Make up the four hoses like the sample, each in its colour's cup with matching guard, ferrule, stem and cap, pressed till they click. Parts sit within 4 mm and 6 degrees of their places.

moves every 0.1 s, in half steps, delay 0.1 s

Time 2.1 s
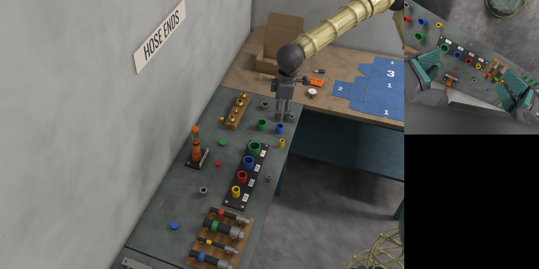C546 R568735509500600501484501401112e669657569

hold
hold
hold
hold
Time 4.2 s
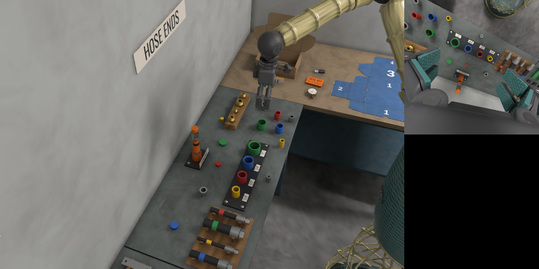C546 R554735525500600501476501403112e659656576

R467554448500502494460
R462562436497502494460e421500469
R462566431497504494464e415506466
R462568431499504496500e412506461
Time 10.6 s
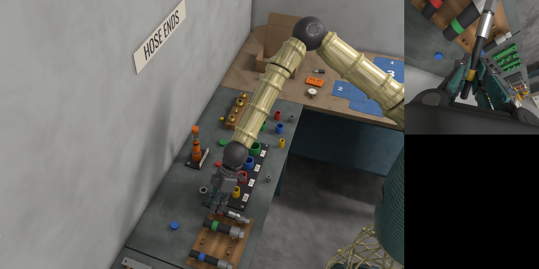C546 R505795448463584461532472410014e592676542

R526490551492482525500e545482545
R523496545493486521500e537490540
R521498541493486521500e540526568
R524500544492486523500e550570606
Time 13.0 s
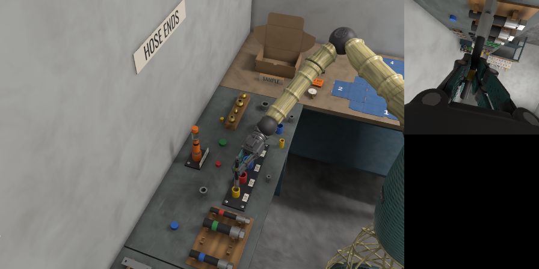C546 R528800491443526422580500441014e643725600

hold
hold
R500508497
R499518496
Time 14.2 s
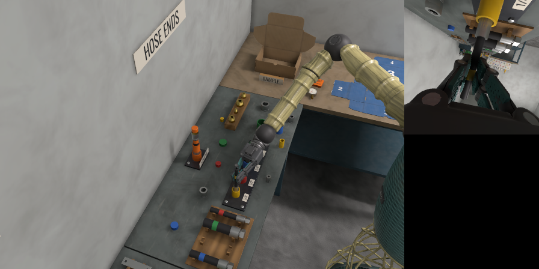C546 R527814491443527422580500441014e640734599

R501510499
hold
hold
R499502499501500499527
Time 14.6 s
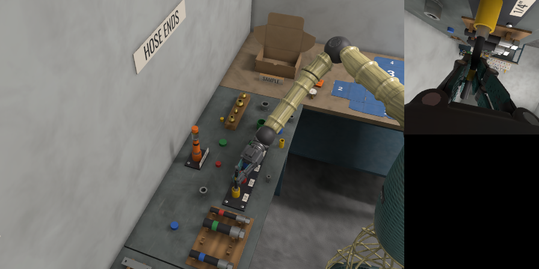C546 R528815491443526423580501441014e640736599

hold
hold
hold
hold
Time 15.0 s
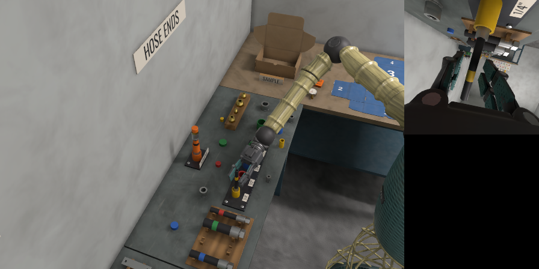C546 R527815491443527423580500441041e640735599

hold
R504488504
R513466516
R517444520
R516428516
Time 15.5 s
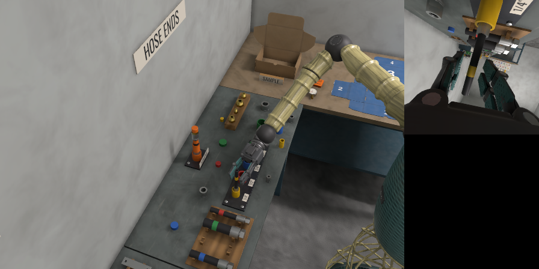C546 R529810493443527423580500440041e644729600

R506430506500504494500e528452506
R494446489500510486500e511464500
R487460479500516477503
R483466475501520473500
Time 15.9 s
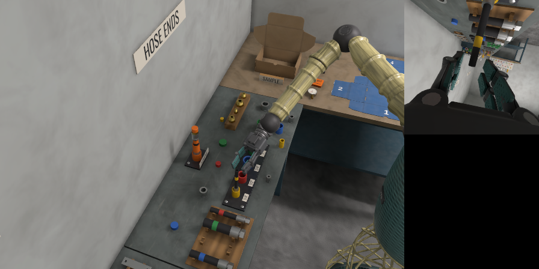C546 R530797493441531426577495436041e647720600

R483472472503520472500
R483474472504520470500
R482478470507520470500
R479484468510520470500
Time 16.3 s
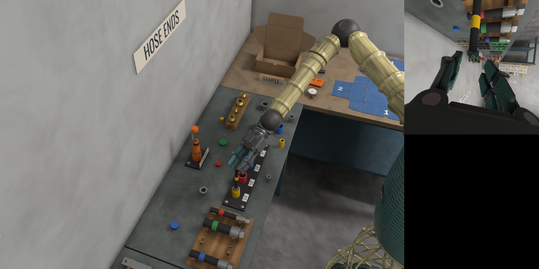C546 R526791488438546436563481425044e641712597

R480492466511520469500
R480496466513518470500e435434452
R482502468513518470500
R482508468513518470500
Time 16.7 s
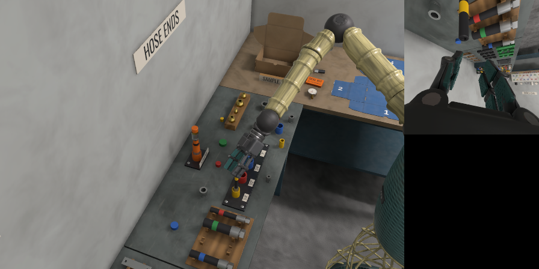C546 R521790481442564450547475415044e628699587

R483516472514518469500
R486520475515516470500
R487522476514516472500
R489526477513518470500
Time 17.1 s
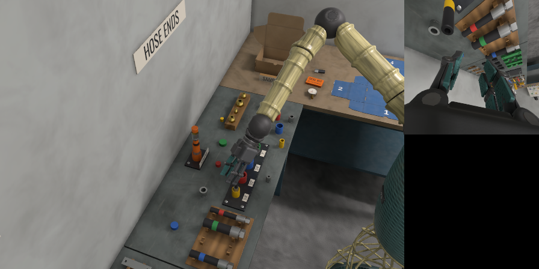C546 R518794476453581464529476407044e613688573

R487526482513520470500
R490526482513518470500
R491526483511518469500
R493526484511518469500e450508451
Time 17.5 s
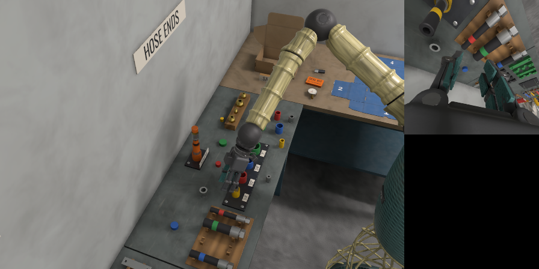C546 R516799472468592477511480403044e601684560

R493528484510520470500
R494528486508520472500
R493524487507520470500
R496526487507520470500
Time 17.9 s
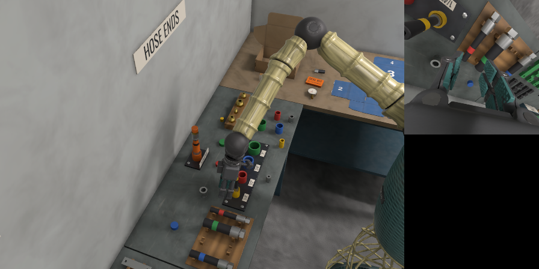C546 R514805469487598487492486401044e591688550

R496526487507520470500
R494526489504520470500e460538466
R493526487503520469500e463544472
R494526489501522470500e465542470
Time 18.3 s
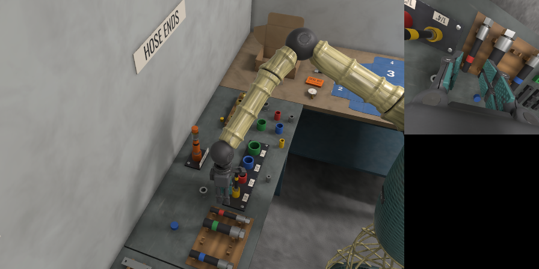C546 R513812466512599491472495404044e582695542

R496526487501518476500e470538473
R496528487501512484500
R497522492500506492500
R497510497
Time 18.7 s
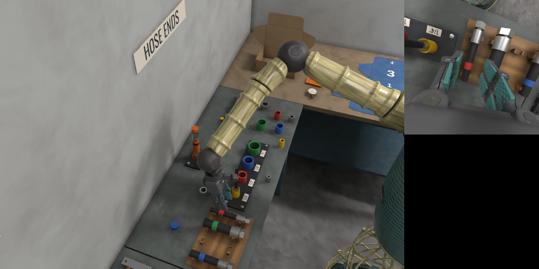C546 R512817463523597490462499407044e577702538

hold
hold
hold
hold
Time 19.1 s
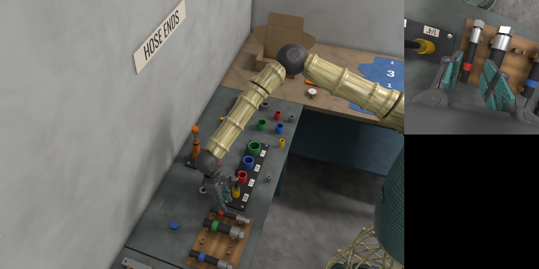C546 R511817463524597490462499408044e577702538

hold
R501498501
hold
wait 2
R501520501501500499500
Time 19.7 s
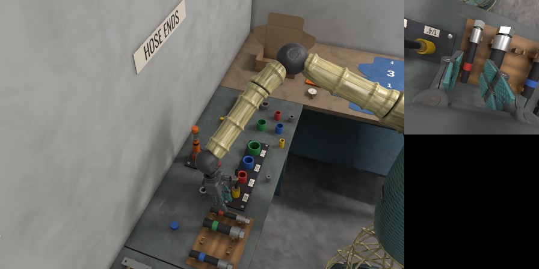C546 R512817464524597490462499408044e577702538

R503540503
R501554501e490530496
R500556503e489536497
R501554501e490532496
